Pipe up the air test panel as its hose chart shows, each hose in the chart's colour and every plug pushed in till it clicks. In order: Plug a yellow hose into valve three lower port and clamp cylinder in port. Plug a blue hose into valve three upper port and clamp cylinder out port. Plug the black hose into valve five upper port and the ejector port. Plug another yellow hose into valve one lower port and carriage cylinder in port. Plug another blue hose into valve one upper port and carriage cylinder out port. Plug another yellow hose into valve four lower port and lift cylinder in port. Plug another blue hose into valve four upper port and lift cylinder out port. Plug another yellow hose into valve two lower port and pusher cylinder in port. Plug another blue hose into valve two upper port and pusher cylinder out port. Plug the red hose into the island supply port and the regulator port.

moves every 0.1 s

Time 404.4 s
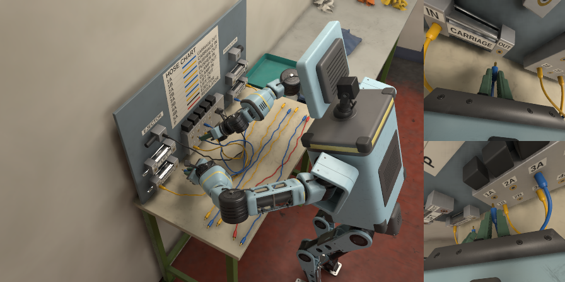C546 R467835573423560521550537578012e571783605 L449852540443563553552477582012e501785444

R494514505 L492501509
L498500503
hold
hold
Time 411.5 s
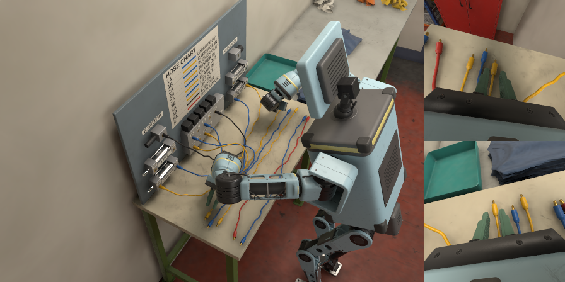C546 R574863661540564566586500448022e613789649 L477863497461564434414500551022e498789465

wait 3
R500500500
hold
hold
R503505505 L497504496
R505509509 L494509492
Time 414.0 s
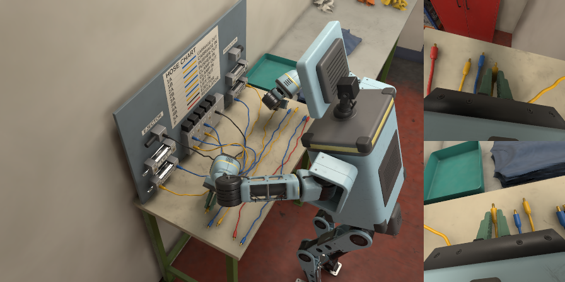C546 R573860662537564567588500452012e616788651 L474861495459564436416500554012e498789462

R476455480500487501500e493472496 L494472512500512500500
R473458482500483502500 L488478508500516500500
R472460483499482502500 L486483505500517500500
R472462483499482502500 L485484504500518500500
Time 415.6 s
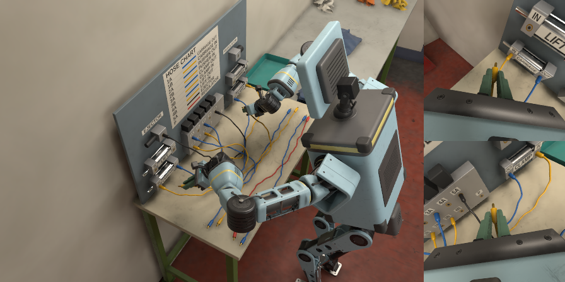C546 R519831615451566557581510558012e597768637 L450831504423564504505500600012e507776430

R464506470499481502500 L485486506501518500500
R461512475499481502500 L484488506500518500500
R457521484499483502500 L483488508500517500500
R455528493499485502500e484519489 L480488510500517500500
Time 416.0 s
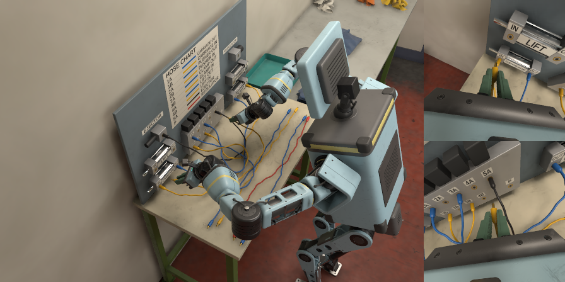C546 R501838606436565541563513577012e590774632 L443826507427564524531500595012e511776423

R457533500499488502500 L476492513500517500500
R462534504500491502500 L472495516500515500500
R474534506500494501500 L474498516500512500500
R485528506 L478498513500509501500
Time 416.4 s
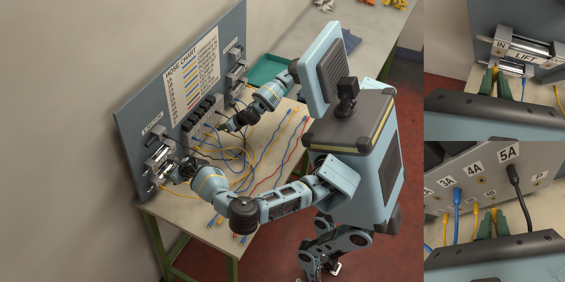C546 R487852607430564533552514584012e584784627 L431824513434565538550500587012e509775427

R494516505 L488499507500505501500
hold
hold
hold
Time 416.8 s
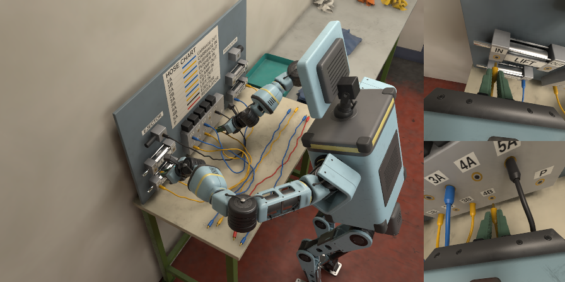C546 R486854608430564533552514584012e584787626 L429823514434564540553500585012e508775429

L500501500
hold
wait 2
L500501500
hold
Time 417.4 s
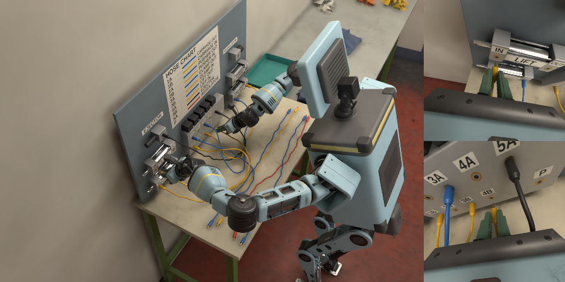C546 R486855608430564533552514584012e584787626 L429824515435564540553500585012e508775429

L500500500
hold
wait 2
R495500502 L495499502
R491499505 L491499505e496495510
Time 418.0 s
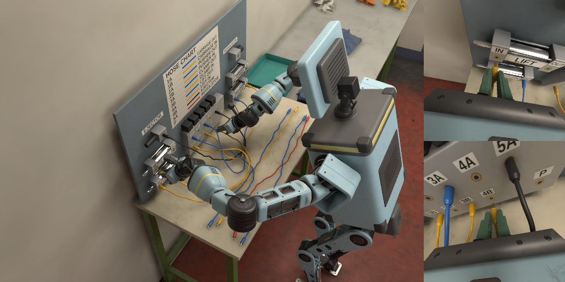C546 R485854608430564533552514584012e583787626 L428823515434564540553500585012e507775430

R489499506 L490500507
R490499506 L490499507
R491500505 L491500506
R490500506 L490499506
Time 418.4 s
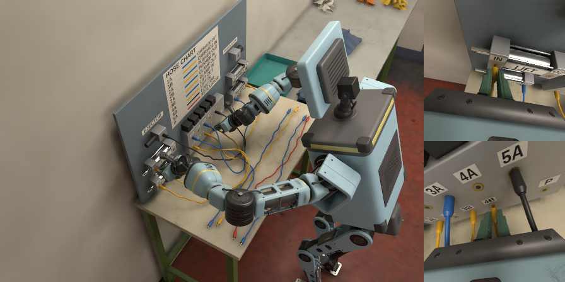C546 R481854610431564533553514584012e582788624 L425823517435564540553500585012e506773434

R488501507 L488499507
R487501508 L487499507
L488500507
L492499505
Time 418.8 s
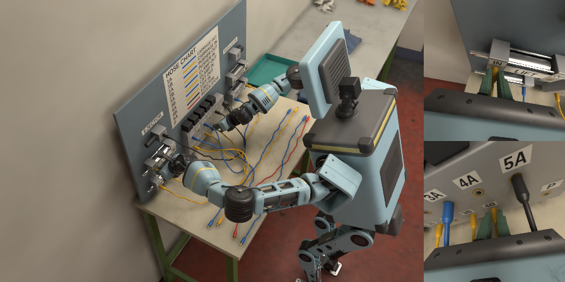C546 R480854611431565533553513584012e581789623 L423823518436565540553500585012e505773437

R495501502 L496500502
R499500500 L499500500
R500500500 L500499500
L500499500
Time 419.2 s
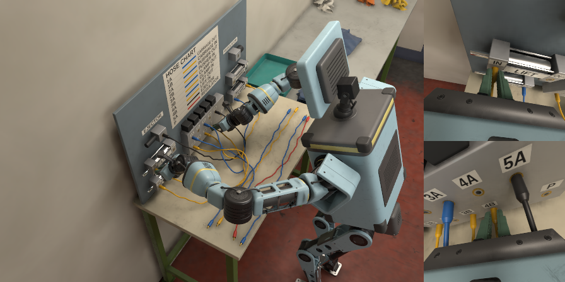C546 R480854611431564533553513584012e581788624 L423824518435565540553500585012e505773436

hold
hold
R499500500500500501514 L499499500501500500514
R499500500500500500509 L499499500501500500510
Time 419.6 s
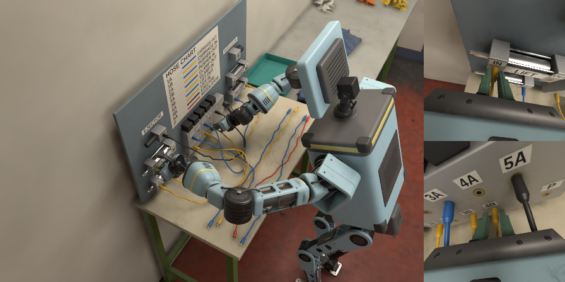C546 R479854611430564533552514584025e581788624 L423823518435564540553500585022e505773436

hold
hold
hold
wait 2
R501499500 L501499499
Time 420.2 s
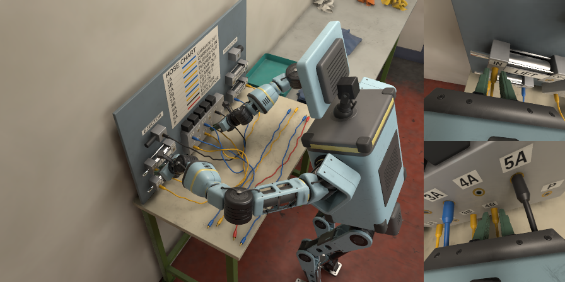C546 R479854611431564533552513584021e581788624 L423823518435564541553500585022e505774436

R506494498 L505495497
R513487494 L511489493
R521479489500501500500e510479510 L520486487500498500500
R529471485500502500500 L530488480500493500500
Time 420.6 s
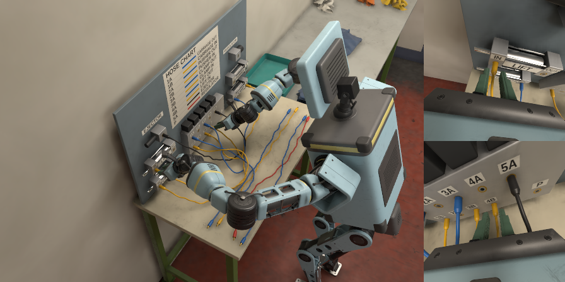C546 R486847608431564534553514583021e584783627 L429819514434564539550500586022e508773430

R536467486500505500500 L535494477500489500500
R542467491500509499500e508488507 L534501478500486500500e511502480
R544471498501512498500e513474507 L529507482500484500500
R546479505500515498500 L524512485499483499500
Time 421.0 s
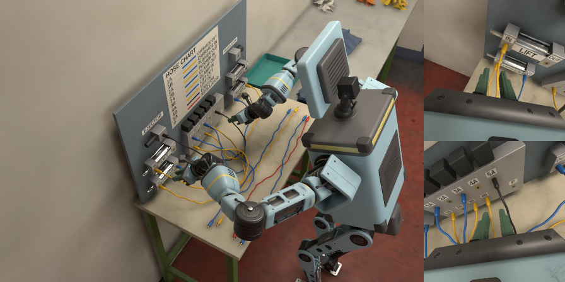C546 R505833605437564544565513575021e590773632 L444819505427564524530500595022e513774421

R544487512500517498500 L520515487499483499500
R541497517501518497500 L518517489500483500500
R538503522501519497500 L516517490500483500500
R536509524501520497500 L515518491500483499500
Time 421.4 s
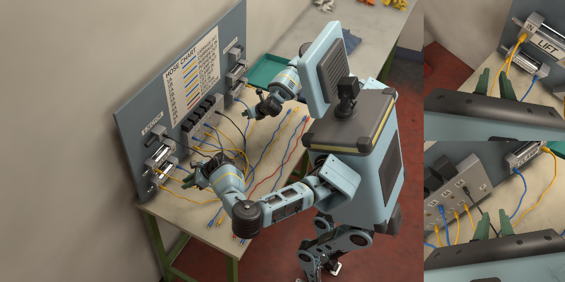C546 R522832613453566559583510555021e595769635 L451827500423564504505499600022e511775423

R535511525501520498500 L515517492499483500500
R534512525500519498500 L514517491499482500500
R534512525500519498500e509504508 L515518491500482500500
R535511525501519497500 L515518492500483500500e491499520
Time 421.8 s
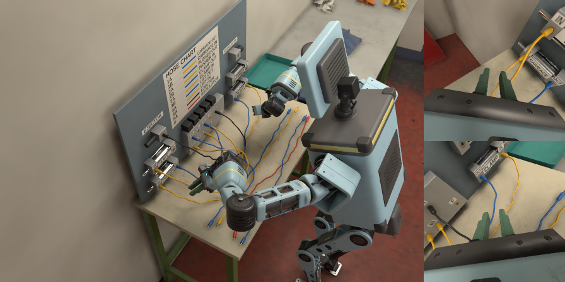C546 R537838624473566570595508529021e599771639 L458835496425564484478499598022e507776431

R535510524501519497500 L515518491500483500500e491502522
R534511523500519498500 L515518491499482499500e491505521
R534513523500519498500 L516519491499482499500e492508519
R534510523501519498500 L516516492500483500500e493507520
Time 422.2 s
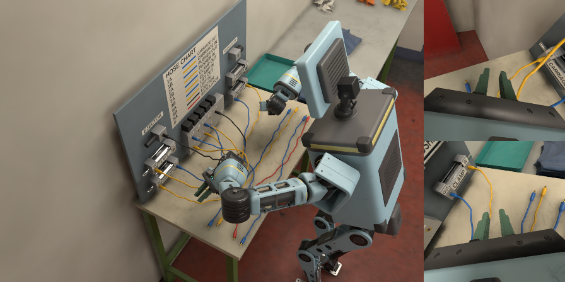C546 R552842635496566575600505501021e604774643 L465842493432564465454500589022e503778439

R534513521501519497500e509501506 L517519492500483500500
R534515520500519497500e509499505 L517519492500483500500
R532512519501519499500e511504506 L515516492500483500500
R533520517500519498500e512513508 L517519491500482499500
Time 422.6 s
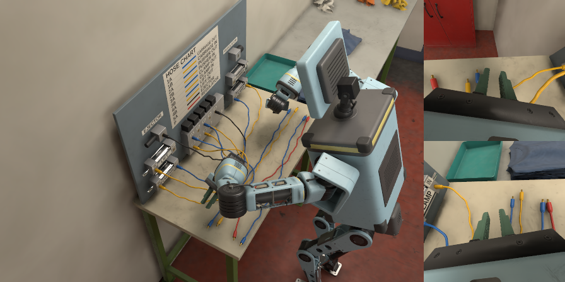C546 R567849643520565573596502472021e609776646 L472851489443564448432500574022e500782447

R531522516500518498500 L517519493500482500500
R529525514501518498500 L517519493500483500500
R525528510501516498500 L514522493500486499500
R515526506500510499500 L509522496500491500500
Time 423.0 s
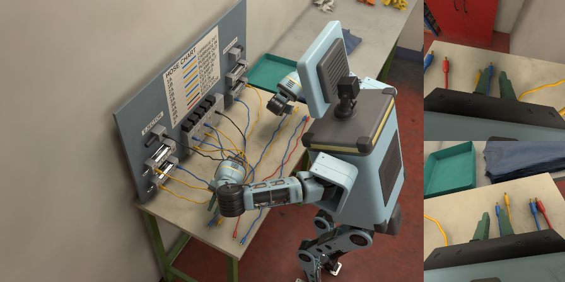C546 R579860649539564567586500449021e613784649 L479859487457564437417500556022e499788452

R507520503500505500500 L505517498500495500500
R503509501500502500500 L502508499
hold
hold
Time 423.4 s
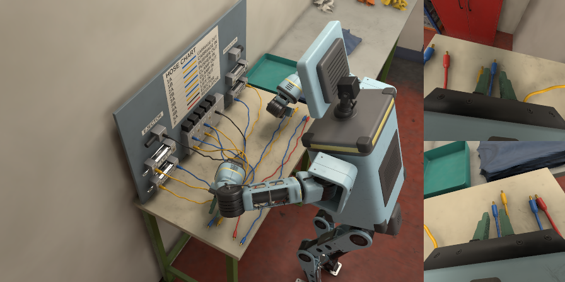C546 R580864650541564565585500447021e613787649 L480863486459564435416500554022e499791453

hold
hold
hold
R499499500 L499499500
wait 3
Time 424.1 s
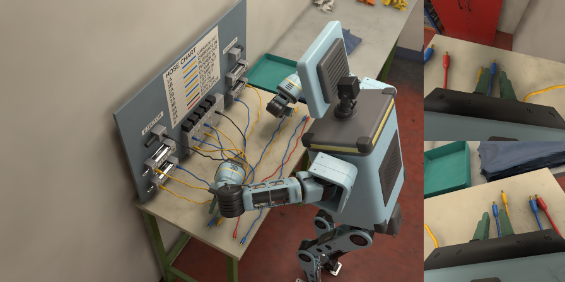C546 R580863650541564565585500447021e613787649 L479863486459564436416500554022e499791453

R502505504500499500500 L498504496
R505510507 L495509491500499500500
R507513509 L493513489
R506513510500499500500 L493513489500499500500
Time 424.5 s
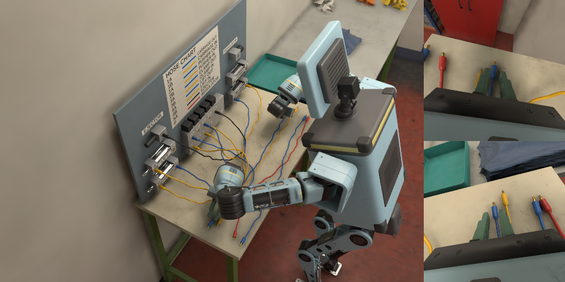C546 R582867652540564566585500448021e614789650 L478866483459564435415500553022e499793451

R505512508 L495512492
R504510505 L497511495
R502506502
L500502499
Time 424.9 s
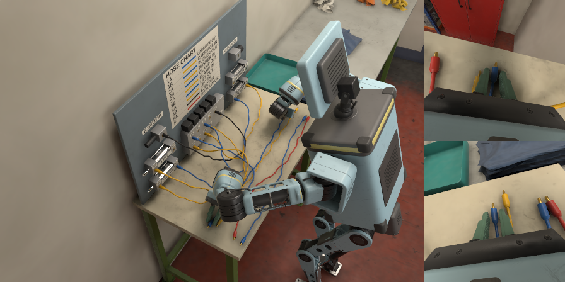C546 R583871655540564566586500449021e615791650 L476870481460564435415500552022e500794450

R500501500500500500478 L500501499500500500478
hold
hold
hold
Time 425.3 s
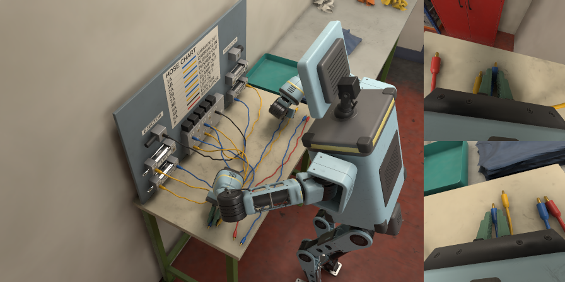C546 R584871655540564566586500449012e615791650 L476870481460564435415500552012e500794450

hold
hold
R497492497e498492500 L501491504
R494480493 L504480509500501500500
R488468487500497500500 L505469514500504500500
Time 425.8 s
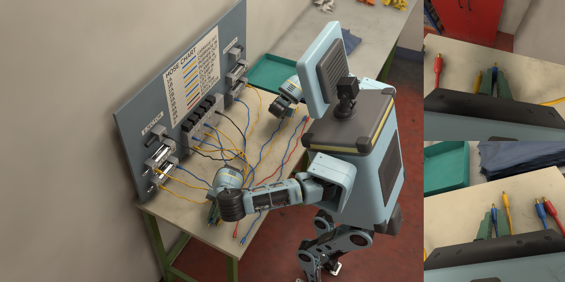C546 R582867653539564566586500449012e615788650 L477866482459564435415500553012e499793450

R484461483500495500500 L505465518500508500500
R479460484500490501500 L501470517500513500500e500481502
R475461487500485501500 L497476515500517500500
R473462489500483502500 L494480513500518500500
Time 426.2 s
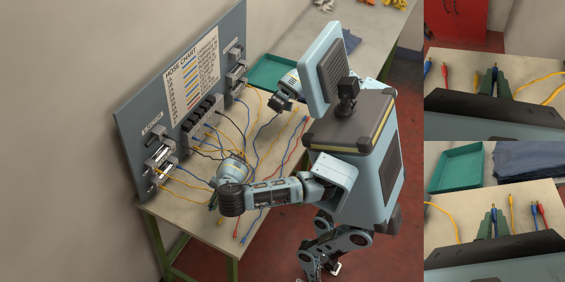C546 R573850646528565571593501462012e612778648 L477852490448564444427499568012e499785450

R473464489499483502500 L494482512500518500500
R472467487499483502500e494476492 L494481512500518500500
R472472486500483501500 L494482513500518500500
R471478484500483501500 L494482512500518500500
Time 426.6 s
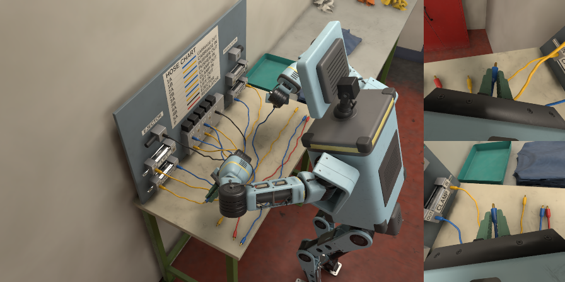C546 R561836641508566575599503487012e610768645 L475844495434564460448500585012e501780446

R469483482500483502500 L495481512500518500500
R469488480500483502500 L495482512500518500500
R468492479499483502500 L495482513500518500500e506489485
R467496478499483502500e488494491 L495482513500518500500e507488483
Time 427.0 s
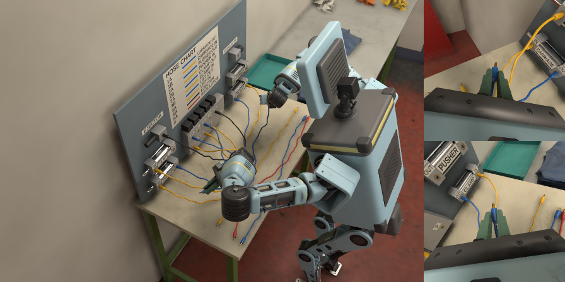C546 R547830632487566574599505513012e606765642 L472836500426564479473500596012e503775439

R467498477499483502500 L495481513500518500500
R466498476499482503500 L495480513501518500500
R467501476499482502500 L496484513501518499500
R467498476500483502500 L495482515501518500500
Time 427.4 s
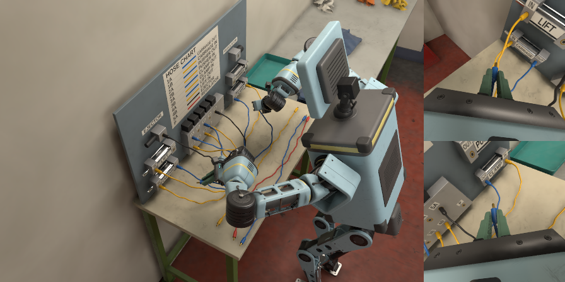C546 R533829621466566567592508539012e600764637 L470828506423564500500500600012e507773431

R467498476499483502500 L494483516500518500500
R467499476499483502500 L493485518500518500500
R467499476499483502500e489501491 L491486520500518500500
R464500478499482502500e490499491 L488489524500518500500
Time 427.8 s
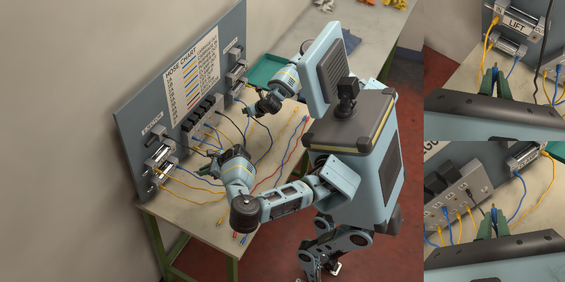C546 R518828611449566555579511561012e595765633 L467821514426564520527501596012e510772426

R460500482500483502500e490502492 L484493529501517500500
R456503489499484502500 L479500536501515500500
R452505496499485502500 L475505541500512500500e487494529
R453510502499487502500 L473509541500509500500e486493535
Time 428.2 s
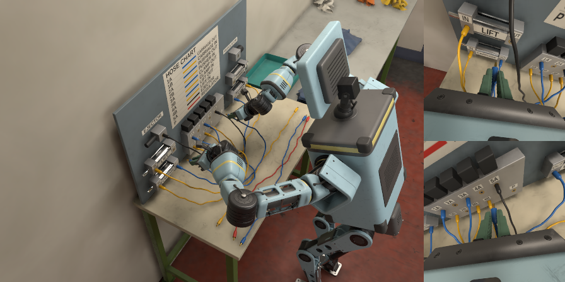C546 R499830605435565541561513578012e590768630 L458821529433565537548500588012e507770434

R458514506499489502500e494510496 L473508537500506501500e488497535
R472518507e491517495 L477506529
R486518506500498501500e494517498 L482504521
R495514504 L490503512
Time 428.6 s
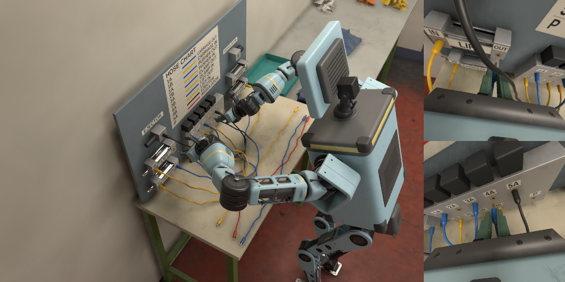C546 R486837607431564533553514584012e585775627 L448823542435564540553501585012e502769447

hold
hold
hold
hold
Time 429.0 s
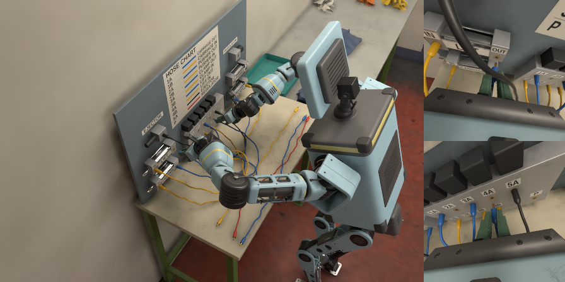C546 R486838607430564533552514584012e585775627 L447823543434564540553500585012e502770448

hold
L500500500
hold
R498500501 L497500501
R493500504 L493500504
R490501506 L490501506
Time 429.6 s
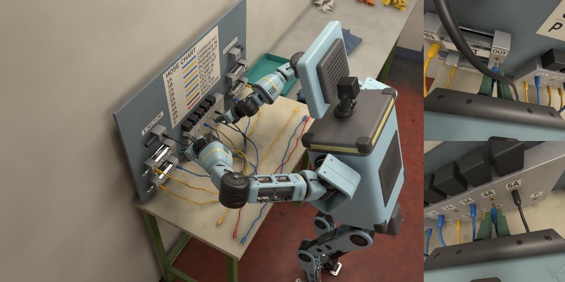C546 R484838608430564533553514584012e585776627 L446823544435564540553500585012e502770449

R489501507 L490501506
R490500506 L491500506
R490499506 L491499506
R489500507 L488500507
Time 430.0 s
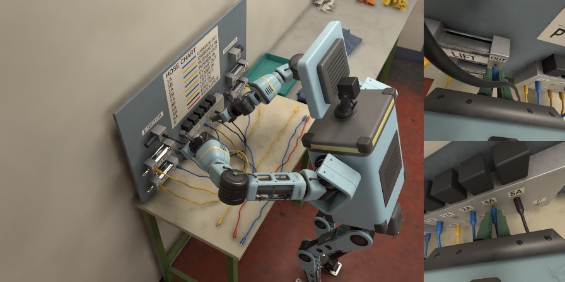C546 R481838611431564533553514584012e583777625 L442824546435564540553500585012e501770452

R488500507 L487500507
R487500508 L487500507
L490500506501500501500
R493500504 L493500504
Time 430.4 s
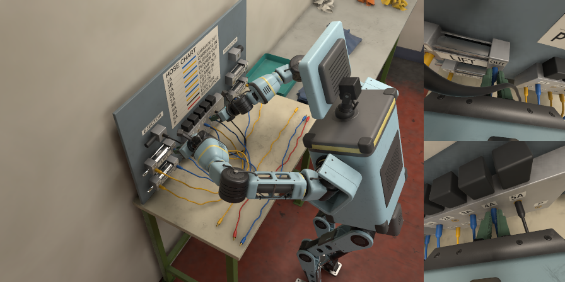C546 R479838612432565533553514584012e583778624 L441824547436565540553500585012e501770455

R497500501 L497500501
R499500500 L500500499
R499500500
R499500500
